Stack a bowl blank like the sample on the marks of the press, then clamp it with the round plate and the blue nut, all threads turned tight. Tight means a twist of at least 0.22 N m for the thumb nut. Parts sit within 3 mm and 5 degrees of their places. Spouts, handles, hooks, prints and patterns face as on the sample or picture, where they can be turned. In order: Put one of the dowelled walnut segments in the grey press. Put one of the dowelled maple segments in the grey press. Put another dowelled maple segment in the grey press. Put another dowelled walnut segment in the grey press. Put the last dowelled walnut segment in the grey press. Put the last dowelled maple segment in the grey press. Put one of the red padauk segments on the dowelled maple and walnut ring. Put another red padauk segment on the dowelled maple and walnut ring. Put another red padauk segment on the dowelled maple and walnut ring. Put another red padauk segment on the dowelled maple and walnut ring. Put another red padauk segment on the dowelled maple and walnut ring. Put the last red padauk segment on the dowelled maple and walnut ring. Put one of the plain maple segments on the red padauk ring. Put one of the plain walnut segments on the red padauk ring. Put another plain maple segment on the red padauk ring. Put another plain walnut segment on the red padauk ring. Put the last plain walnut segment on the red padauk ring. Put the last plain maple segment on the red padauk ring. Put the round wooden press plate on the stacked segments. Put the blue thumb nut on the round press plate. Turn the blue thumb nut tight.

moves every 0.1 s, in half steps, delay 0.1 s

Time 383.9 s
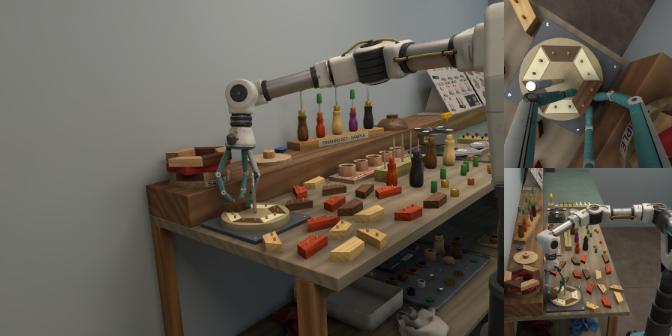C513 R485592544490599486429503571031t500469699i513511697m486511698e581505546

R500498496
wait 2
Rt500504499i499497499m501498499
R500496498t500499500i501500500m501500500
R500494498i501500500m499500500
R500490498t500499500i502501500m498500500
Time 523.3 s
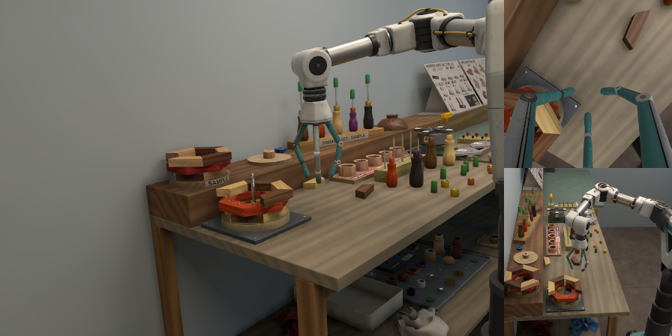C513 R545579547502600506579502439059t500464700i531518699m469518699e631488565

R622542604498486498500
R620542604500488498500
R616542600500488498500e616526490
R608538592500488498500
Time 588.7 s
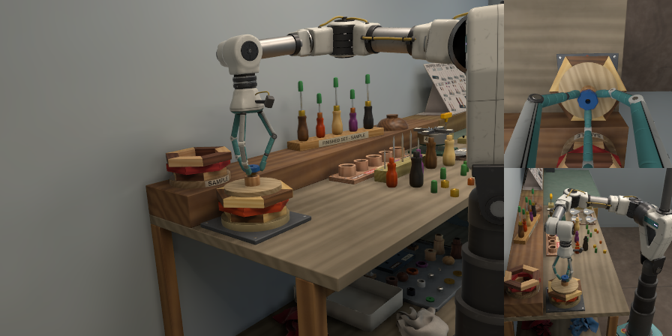C513 R496566531500600500403500477034t500477699i520512700m481512699e569487581

R502496496500548500500t500533487i460475479m539476480
R500496496500586500500t500533488
R500496496500616500500e500490498
R500496496500638500500
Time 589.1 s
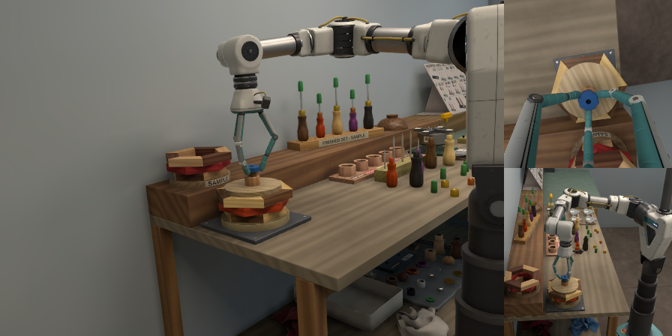C513 R496566531500600500401500515033t500477699i520512700m481512699e569487581

R500496496500646500500
R500496496500648500500
R500496496500648500500e502484498
R500496498500648500500
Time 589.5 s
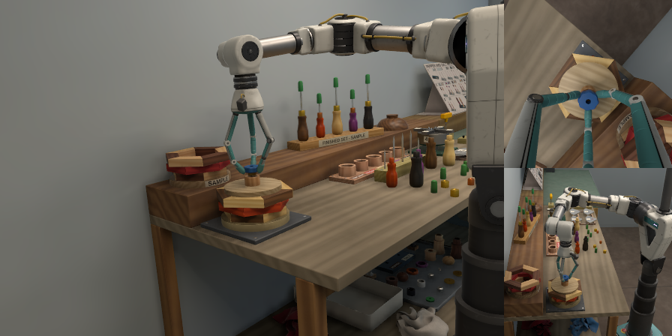C513 R496566531500600500435500576033t500477699i520512699m481512699e569485581

R500496498500648500500
R500496498500648500500
R500496498500648500500
R500496498500650500500
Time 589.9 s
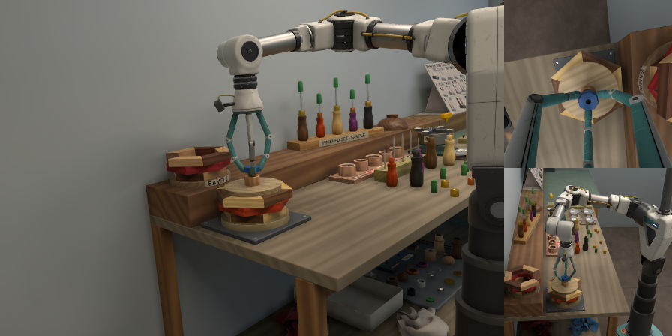C513 R496566530500600500522500597033t500477699i520513699m481512699e569482580

R500496498500650500500e502484498
R500496498500648500500
R500496498500648500500
R502496498500648500500
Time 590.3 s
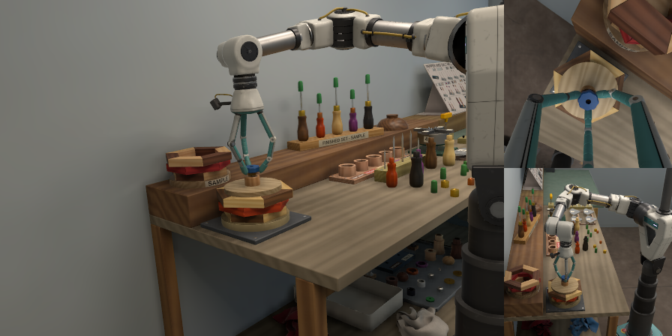C513 R496566530500600500587500549033t500478699i520513699m481512699e569480580

R502496500500648500500t500532488i461474479
R502496498500648500500e502482496
R502496498502648500500
R502496498502648500500
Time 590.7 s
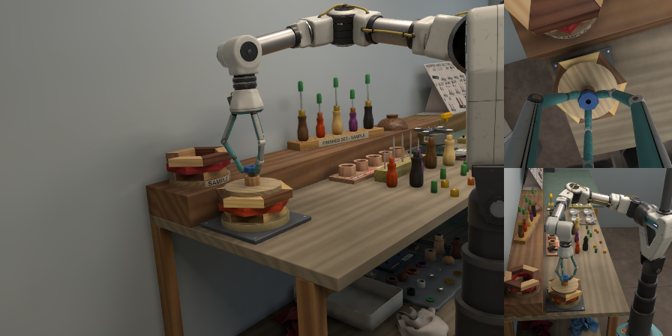C513 R496566530500600499598500479033t500477699i520512699m481512699e569477579

R502496498502648500500
R502496498500650502500
R502496498500650502500e502478494
R502496498500648500500
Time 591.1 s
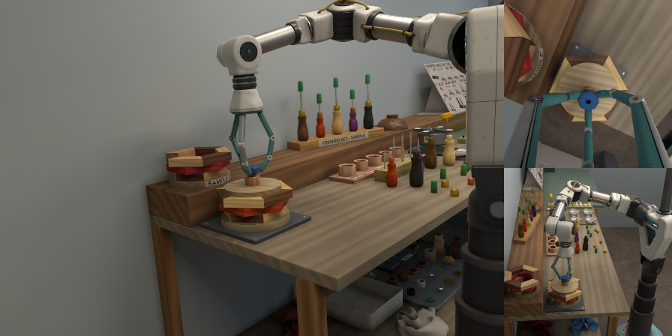C513 R496566531500600500541500409033t500477699i520512699m481512699e569474578

R502496498500648500500
R502496498500648500500
R502496496500644500500e500478490
R502496496500626500500
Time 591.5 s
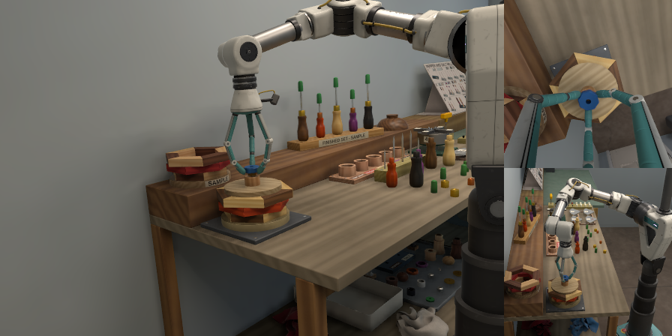C513 R496566531500600500470500405033t500477699i520512699m481512699e569470577

R502496496500600500500
R502496496502562500500t500532489i460473479m539475480
R502496496502532500500
hold
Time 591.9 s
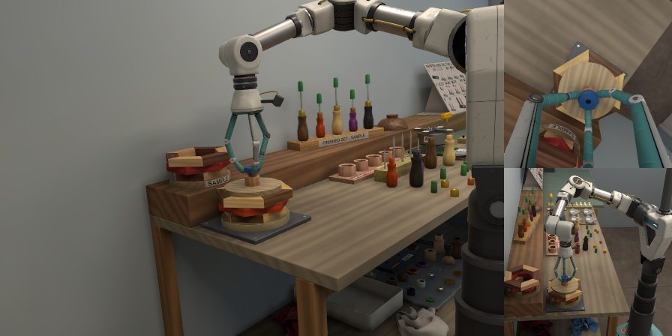C513 R496566531500600500426500433033t500477699i520512699m481512699e569467575

hold
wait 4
R502494496
hold
hold
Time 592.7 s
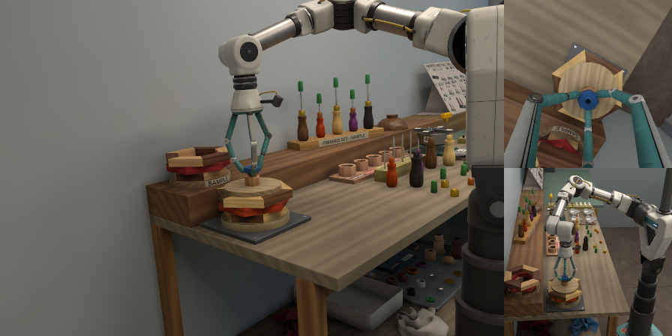C513 R496566531500600500424500435033t500477699i520512699m481511699e569467575

R502494496500496500500t500517496i479486492m520487492
R504494496500490500500t500501500i500500501m500500501
R504496496500480500500t500499500i501500500m499501500
R502496496500464500500t500499500i501500500
R502498496500432500500t500499499i502500499m500501499
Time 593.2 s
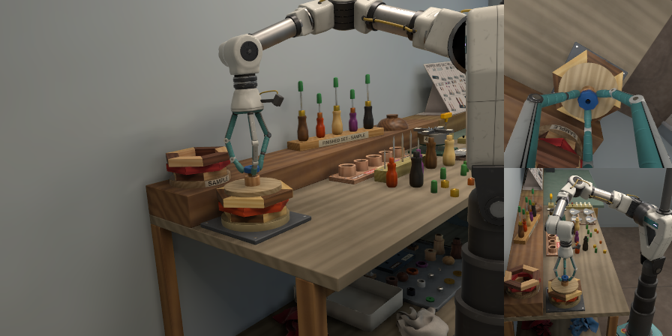C513 R496566531500600500431500428038t500474700i522513700m478513700e569468575

R500498496500400500500t500498499i502501499m500501499
R502498498500376500500t500494500i505503500m495504500
R502498498500366500500t500493500e500522510
R502498498502362500500t500497501m496502500
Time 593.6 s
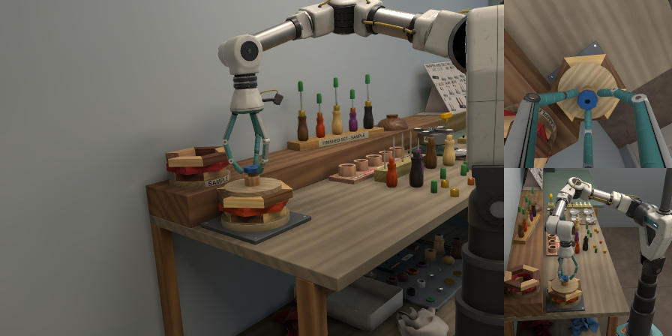C513 R496566530500600500494500400050t500467699i527516700m473516700e569471577

R500496498502360500500
R500498496500360500500
R500498498500362500500
R500498498500362500500
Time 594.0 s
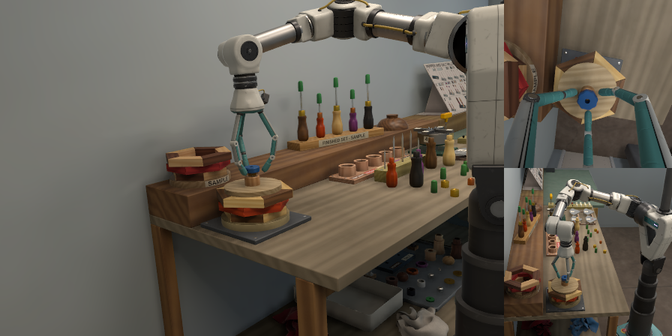C513 R496566530500600500566500425050t500468700i527516700m473516700e569475578

R502498498500362500500e502518508
R502498498500360500500
R502498496500360500500
R502498496500360500500
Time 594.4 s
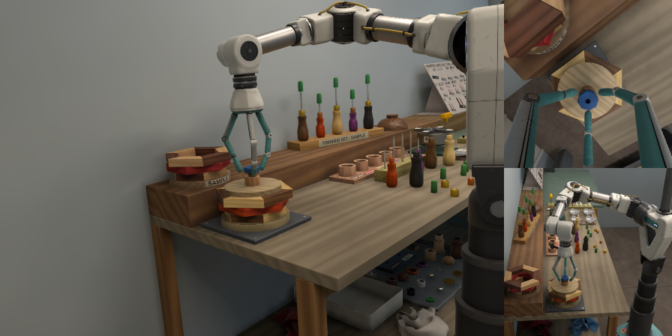C513 R496566530500600500600500493050t500468700i527516700m473516700e569478579

R502498496500362500500
R502498498500362502500e502514506
R502498496500362502500
R502498498500360500500
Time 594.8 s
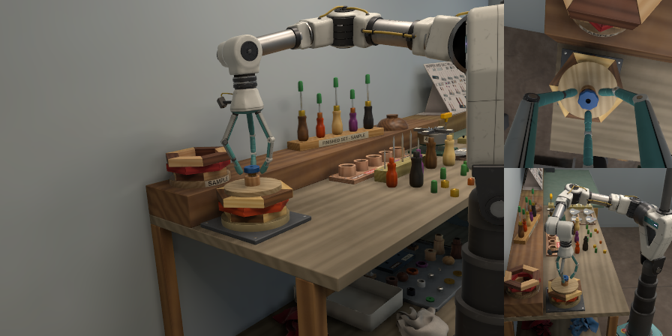C513 R496566530500600500582500557050t500468700i527516700m473516700e569480580

R500498498500360500500
R500498498500360500500
R500498498500362500500
R502498496500362500500e502510504
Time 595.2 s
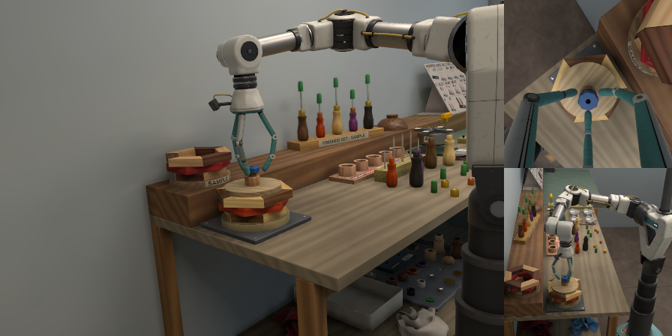C513 R496566531500600500508500600050t500468700i527516700m473516700e569483581

R502496498500362500500
R502496496500360500500
R502496496500360500500
R500498496500360500500
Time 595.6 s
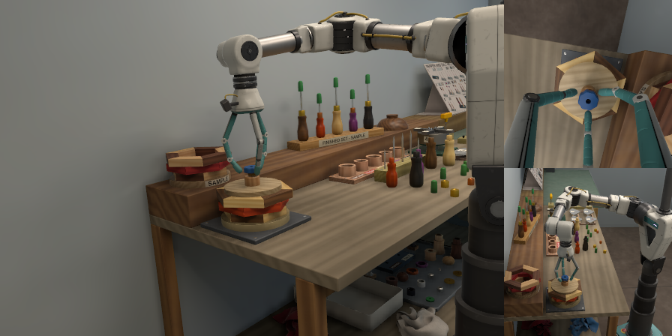C513 R496566530500600500436500576050t500468700i527516700m473516700e569484581

R500500498500362500500
R500498498500362500500e502512504
R502498498500364500500
R502498498500380500500
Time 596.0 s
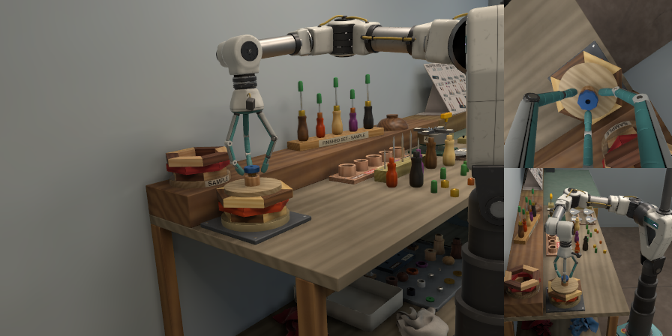C513 R496566531500600500402500519050t500468700i527516700m473516700e569486581

R502498496500404500500
R502498496500440500500
hold
hold
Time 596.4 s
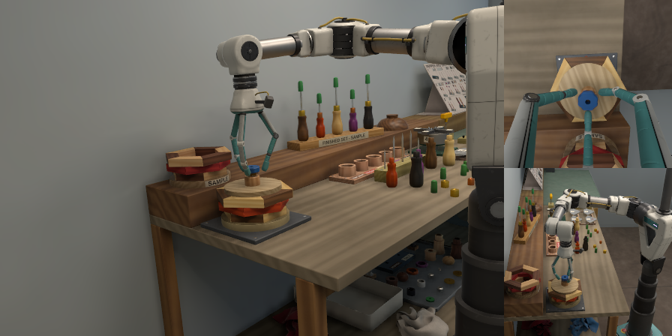C513 R496566530500600500403500477050t500468700i527516700m473516700e569488581

hold
R500498498
hold
Rt500506500i495497500m504497500
hold
Rt500506500i495497500m504497500
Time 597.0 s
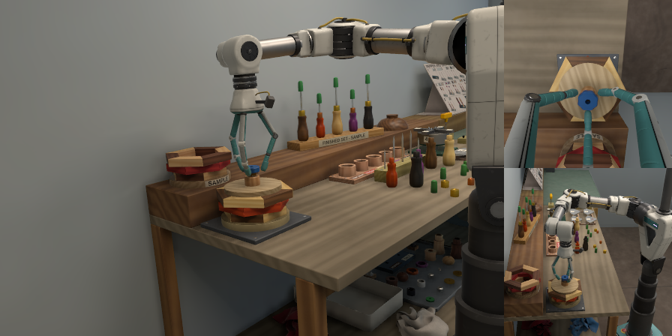C513 R496566530500600500403500476042t500473700i523514700m476514699e569488581

Rt500506500i495497500m504498500
Rt500506500i495497500m504498500
Rt500502499i498499499m501499499
Rt500514496i483490494m516491495
Rt500526490i469481486m531482487
Rt500534486i459476479m541476480
hold
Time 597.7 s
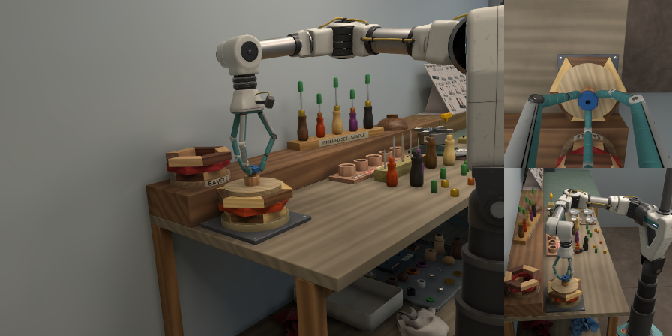C513 R496566530500600500403500476033t500478699i519512699m479513699e569488581

R500496498500512500500
R500496498500534500500e504492502
R500496498500568500500
R500496498502602500500
R500496496502628500500t500532488i459477480m538474481
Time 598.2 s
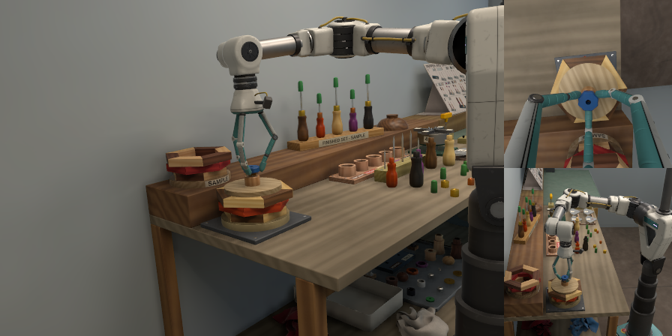C513 R496566530500600500400500497033t500478699i520511699m480513699e569486581

R500496498500642500500
R500496498500646500500e502490500
R502496498500648500500
R502496498502648500500
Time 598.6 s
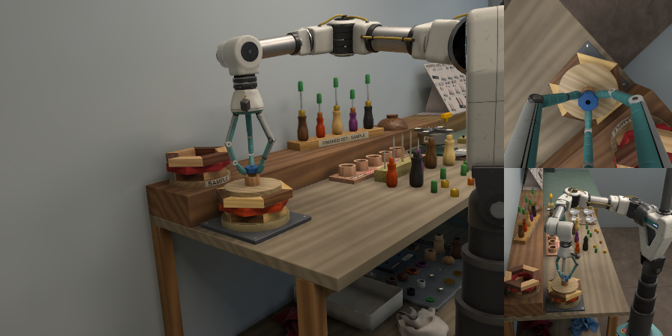C513 R496566530500600500434500575033t500478699i519512699m479513699e569485581

R502496498502650500500
R502496498500648500500e504486500
R502496498500648500500
R504496498500648500500
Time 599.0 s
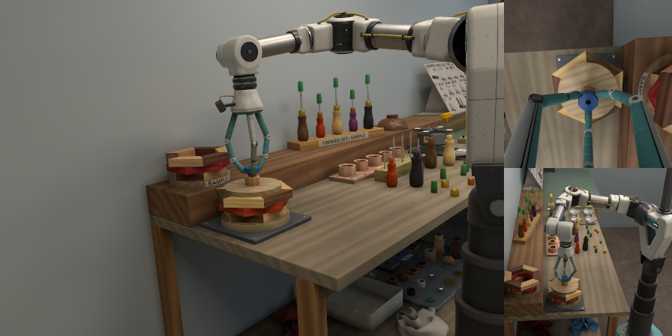C513 R496566530500600500501500600033t500478699i519512699m479513699e569483580

R504496498500650500500
R504496498500650500500
R504496496500648500500e502486498
R504496496500648500500
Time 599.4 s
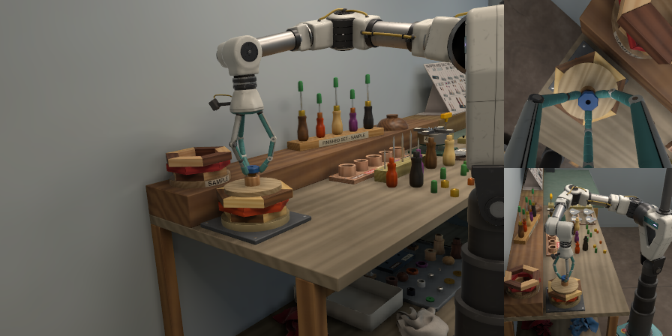C513 R496566531500600500581500558033t500478699i519511699m479513699e569481580

R504496496500648500500
R504496496500648500500e500480494
R504496494500648500500
R504496494500648500500
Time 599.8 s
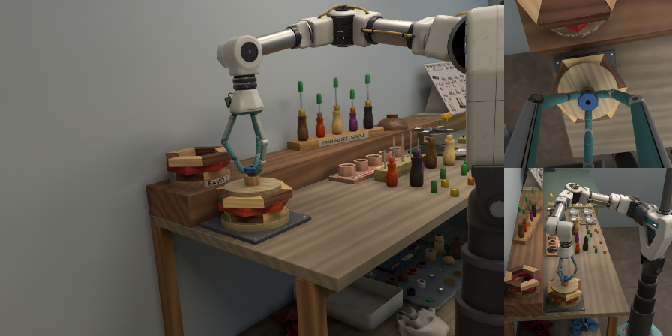C513 R496567531500600500598500479033t500478699i519511699m479513699e569477579

R502496494500650500500i459478480m538474481
R502496494500650500500
R502496494500648500500
R502496494500648500500e500478492
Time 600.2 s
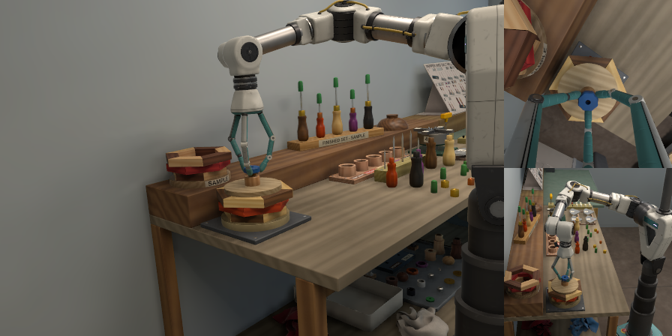C513 R496567531500600500559500419033t500478699i519512699m479512699e569475578

R502496494500648500500
R500496494500648500500
R500496494500648500500
R500496494500636500500
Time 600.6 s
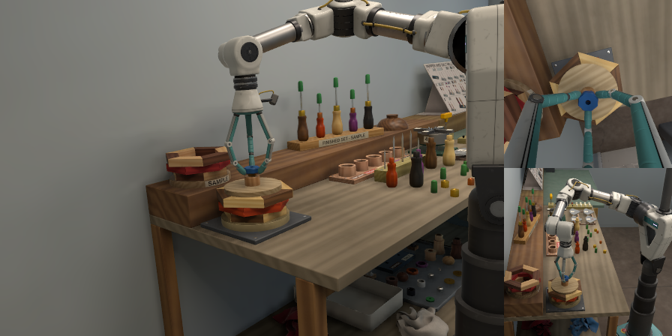C513 R496567531500600500480500402033t500478699i519512699m479512699e569471577

R500496496500614500500
R500496496500582500500
hold
R500496496502520500500
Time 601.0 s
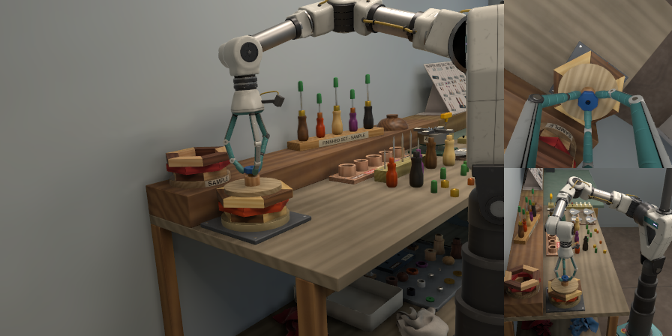C513 R496567531500600500427500431033t500478699i519512699m479512699e569469576

hold
hold
hold
R500496498500496502500t500524492i469482487m530480487
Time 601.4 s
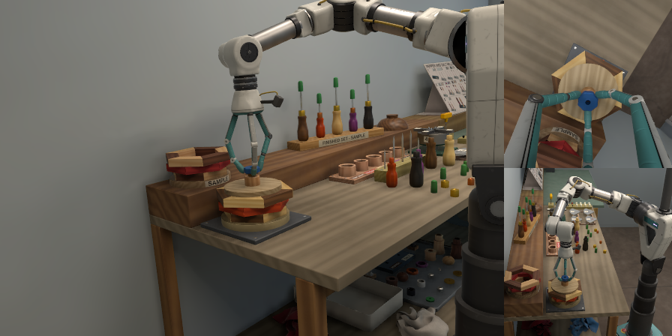C513 R496567530500600500424500435033t500478699i519512699m479512699e568468575

R500496498500490500500t500508498i489494497m511493497
R500496498500480500500t500499500i501500500m500501500
R500496498500464500500t500499500i501501500m499501500e500504502
R500496498500432500500t500499500i501501500m499501500
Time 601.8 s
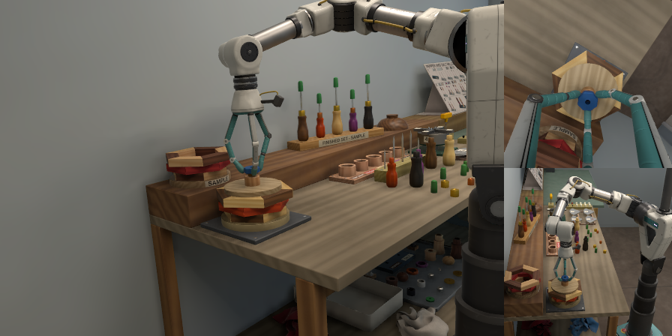C513 R496566530500600500431500428038t500475699i521513700m477513699e569469576

R500496498500398500500t500499500i501501500m499501500
R502498498500374500500t500496500i506503500m496503500
R502500498500364500500t500494500i507502500
R502500498500362500500t500496500i505501500
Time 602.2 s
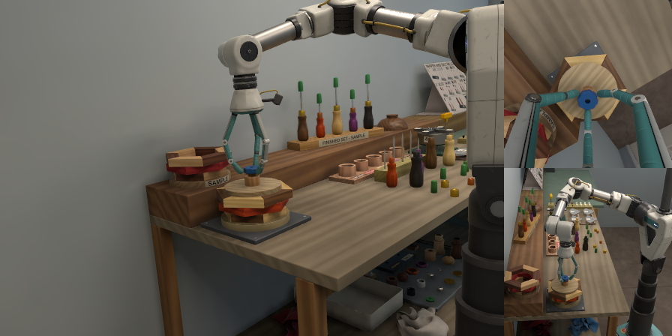C513 R496566531500600500495500400049t500469699i527516700m473515699e569472577

R502498496500362500500e498520506
R502498496500362500500
R500496498502360500500
R502498498500360502500
